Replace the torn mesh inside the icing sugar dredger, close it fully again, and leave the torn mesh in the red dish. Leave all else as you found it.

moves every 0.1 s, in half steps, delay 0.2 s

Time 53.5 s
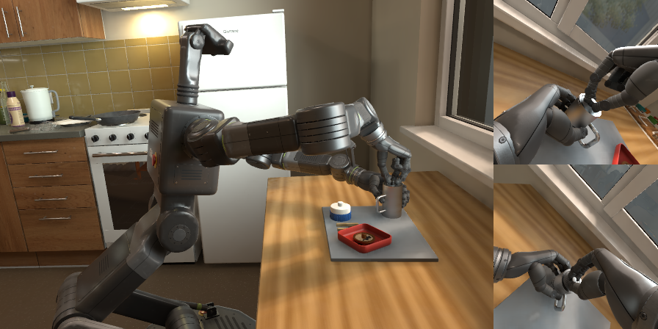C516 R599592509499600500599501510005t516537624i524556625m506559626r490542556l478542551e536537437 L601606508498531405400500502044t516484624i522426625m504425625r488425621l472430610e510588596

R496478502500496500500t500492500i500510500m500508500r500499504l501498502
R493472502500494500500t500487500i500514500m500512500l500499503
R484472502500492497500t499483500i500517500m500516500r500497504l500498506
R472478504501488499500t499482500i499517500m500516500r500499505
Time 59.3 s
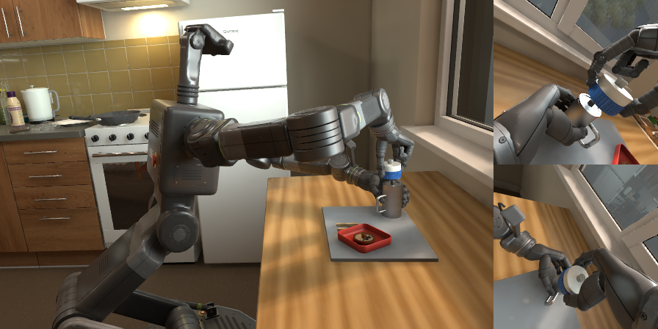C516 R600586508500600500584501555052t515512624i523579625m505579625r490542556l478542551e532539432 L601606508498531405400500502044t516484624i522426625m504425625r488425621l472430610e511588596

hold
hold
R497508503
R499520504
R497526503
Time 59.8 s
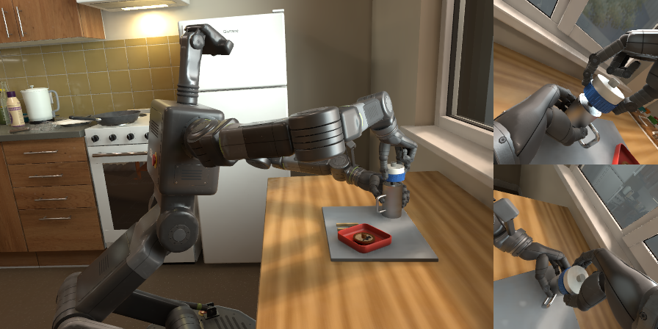C516 R600586508500600500584500554052t515512624i523579625m505579625r490542556l478542551e532539432 L601606508498531405400500502044t516484624i522426625m504425625r488425621l472430610e511588596

R497524503
R499520501e501502499
R499514501e500498500
hold
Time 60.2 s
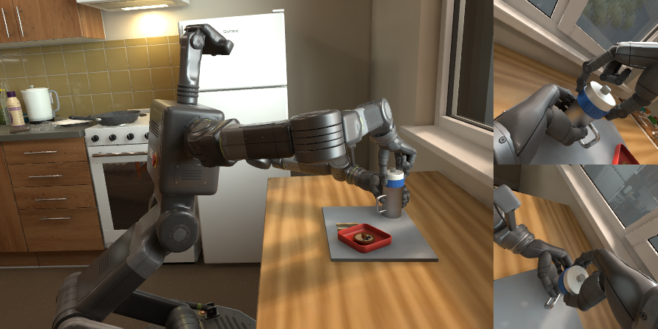C516 R600592509500600500584500554052t515512624i523579625m505579625r490542556l478542551e533540432 L601606508498531405400500502044t516484624i522426625m504425625r488425621l472430610e510588596

hold
R499500501 Lt503453483i498529490r501508498
hold
hold
R497500500500524500500
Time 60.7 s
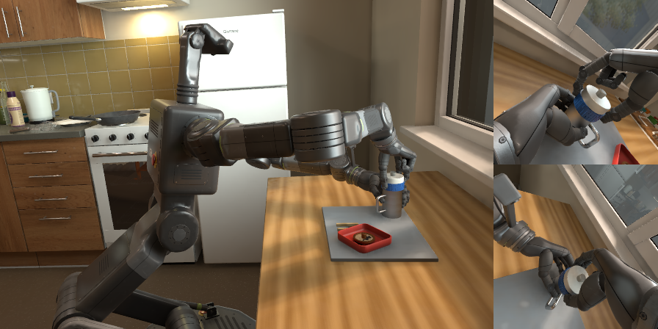C516 R600593509500600500584500554052t514512624i523579625m505579625r490542556l478542551e533540433 L601606508498531405400501502044t515484624i519426625m504425625r488425621l472430610e510588596

R497500500500552500500
R497500500500580500500e523494525
R500500500500598500500
R500500500500608500500
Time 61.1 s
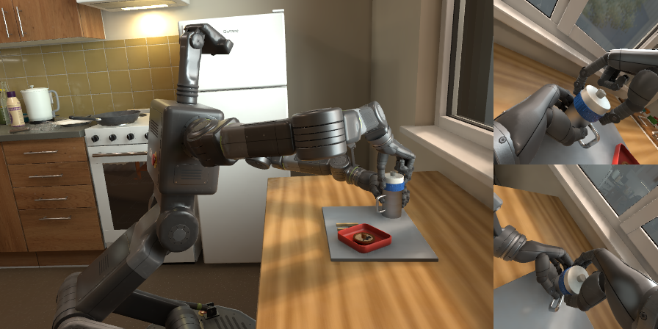C516 R600593509500600500599500516052t513512624i524579625m505579625r490542556l478542551e535539435 L600606508498530405400501502044t515485624i519426625m504425625r488425621l472430610e510588596

R499500499499612499500
R499500499499614499500e553474590 L497506503
R499500499500616500500
R497500497499614501500
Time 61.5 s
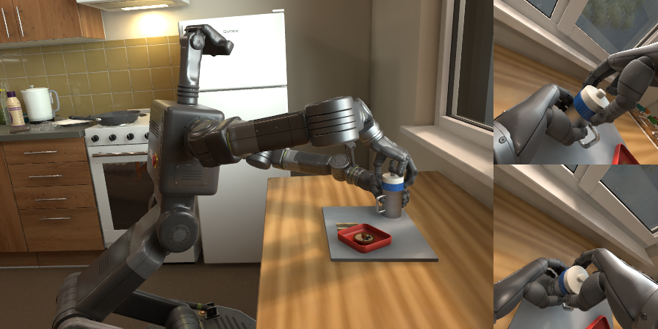C516 R600593509500600501581500441052t513512624i524579625m505579625r490542556l478542551e545534450 L600606508498530405400501502044t515484624i519426625m504425625r488425621l472430610e511588596

R496502499499614501500e536482596
R496500499497614500500e526474595
R496500499497614500500t505533493m501483496r500501500e519478589
R497500500500614500500
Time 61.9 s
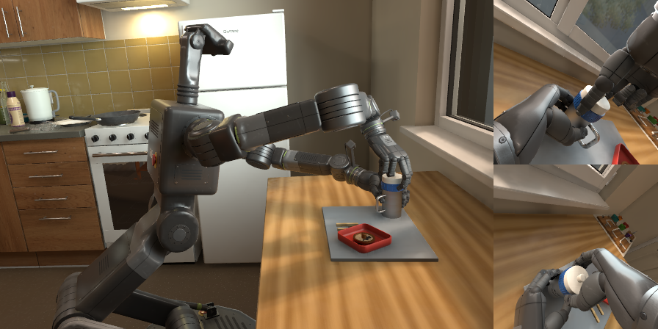C516 R600594508500600500513500401052t513512624i524579625m505579625r490542556l478542551e552530468 L600606508498530405400501502044t515485624i519426625m504425625r488425621l472430610e510588596

R497500500500614500500e515510566
R497500500500612500500e512516555 Lt502453483i501528491m501517494r500507499
R497500500500614500500e509512549
R497500500501612501500e504510537
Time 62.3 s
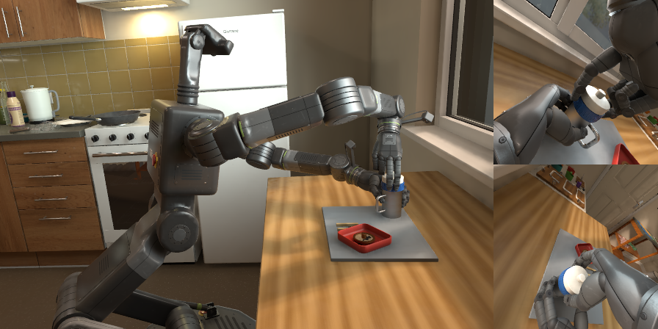C516 R600594508500600500445500416052t514512624i524579625m507579625r490543556l478542551e555531482 L600606508498530405400501502044t515485624i520426625m504425625r488425621l472430610e511588596

R496500502501612499500
R496500502501612499500
R497500500501612499500
R499500501500614500500
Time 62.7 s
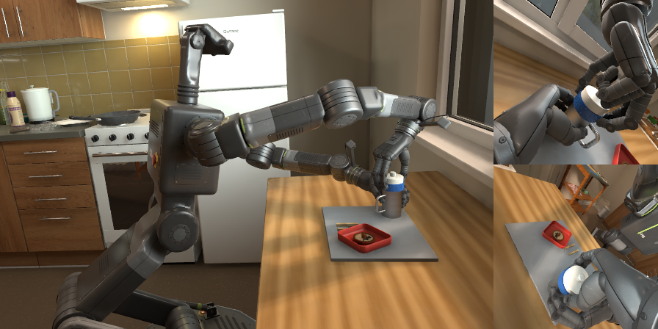C516 R599594509500600500402500481052t514512624i524579625m507579625r490543556l478542551e556534484 L600606508498530405400500502044t515485624i522426625m505425625r488425621l472430610e511588596

R499500501500612500500
R497500500503596500500
R497500500503574500500
R497500500501542499500e486502454
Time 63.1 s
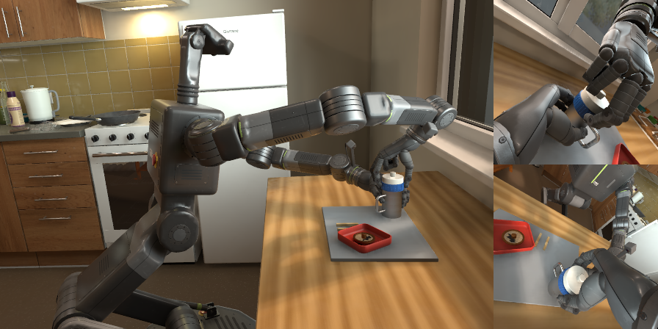C516 R599594509500600500416500554052t514512624i524579625m507579625r490543556l478542551e553534469 L600606508498531405400500502044t515485624i522426625m505425625r488425621l472430610e511588596

Rt505533492
hold
R499500501500502500500
hold
